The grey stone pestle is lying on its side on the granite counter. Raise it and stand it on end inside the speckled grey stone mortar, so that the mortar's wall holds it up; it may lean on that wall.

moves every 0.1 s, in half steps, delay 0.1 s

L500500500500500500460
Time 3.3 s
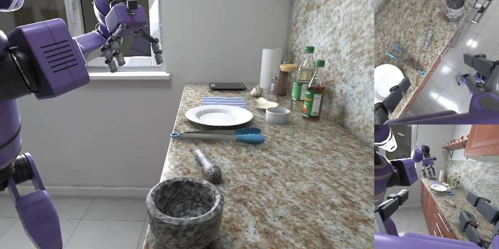C520 R424516327545507589589504454128e350579294 L469529441529590467425500434128e423514529

L510504496502502500460e520504496
L526510489504504498460e546510489
L549518477508506496500e565496480
L567526466514508494460e571476476
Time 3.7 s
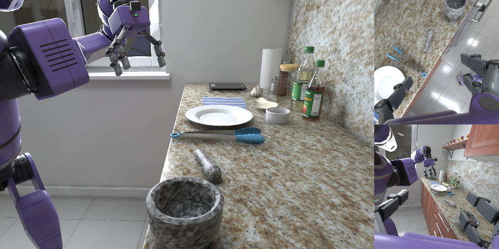C520 R424516327545507589589504454128e349579294 L473530439529590469424502435112e428515528

L571534460518510492460e585480466
L569540460520512492472e587488462
L565546460520514492500e577482458
L559554457520516490500e573486452
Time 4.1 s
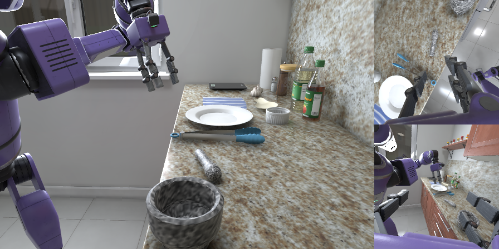C520 R424516327545507589589504454128e350579294 L488538431530593478419513443054e445511521

L551560455522516491500e573492450
L547562455524516493500e569482446
L539568457526518495500e568482440
L531572457526518495500e566486436
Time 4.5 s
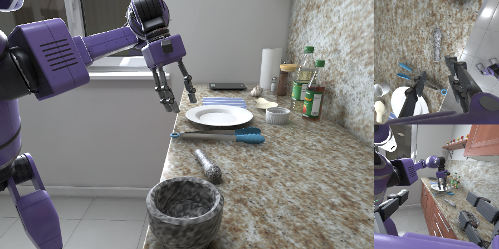C520 R424516327545507589589504454128e350579294 L499552421533594491414526457054e461508510

L523568463524516495500
L515560468520514496500
L507544478514512498500
L502530486510508498500
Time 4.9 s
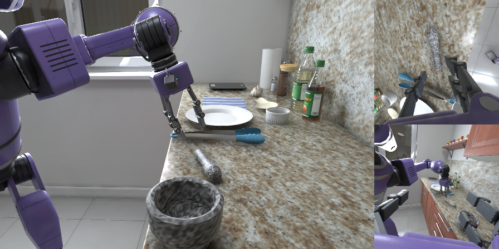C520 R424516327545507589589504454128e350579294 L504566413534594504410534472054e474504496

L500516492e512502486
L500506496e506508494
hold
L500500502
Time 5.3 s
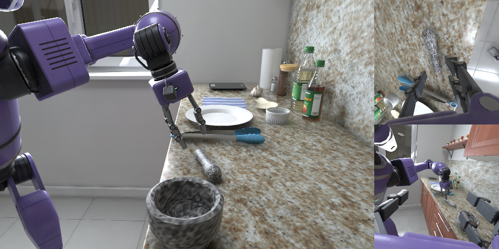C520 R424516327545507589589504454128e349579294 L504569412535593506410536476054e477504492

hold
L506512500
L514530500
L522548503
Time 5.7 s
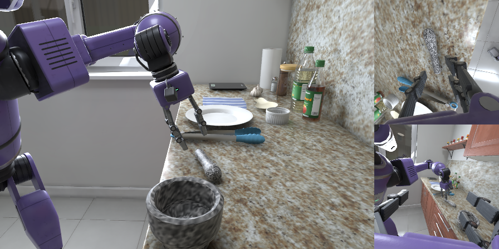C520 R424516327545507589589504454128e349579294 L505570412535593506410536475054e477505492

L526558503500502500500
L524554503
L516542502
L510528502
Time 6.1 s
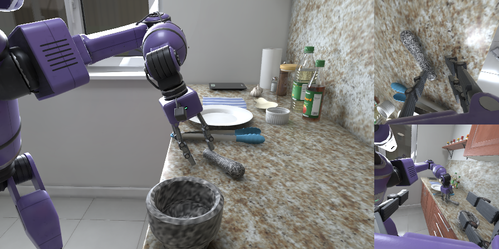C520 R424516327545507589589504454128e349579294 L510582413535593506410535476054e478505491

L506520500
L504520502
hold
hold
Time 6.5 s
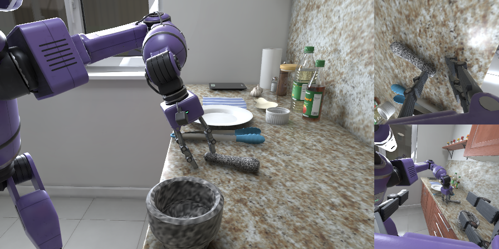C520 R423516327545507589589504454128e349579294 L512583412538592505411538476055e479505490

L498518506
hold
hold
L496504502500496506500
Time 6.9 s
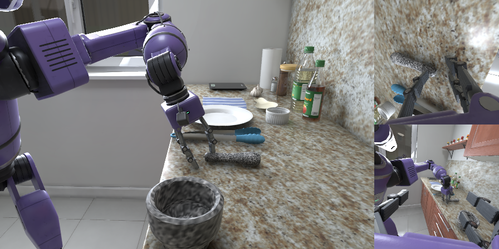C520 R423516327545507589589504454128e349579294 L512583412538592506411538476055e479505490

L494486500500490508500
L498472496500476508500
L506464490498458506500
L512470488498448504500
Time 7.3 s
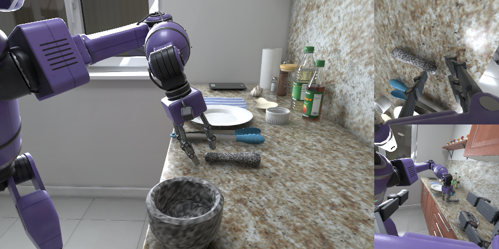C520 R424516327545507589589504454128e350579294 L512580412533594510413534464054e480504488

L516480488500446502500
L520492488502446500500
L522500489502446500500
L524510491502448498500
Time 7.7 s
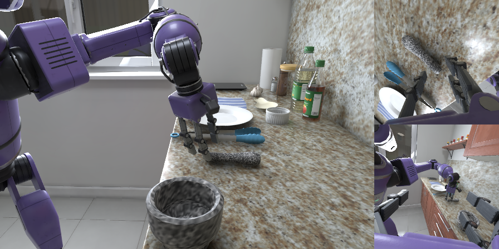C520 R424516327545507589589504454128e350579294 L515576409525594522435533432054e484502479

L528520495504454496500
L526530499504468496500
L520534502
L514530506
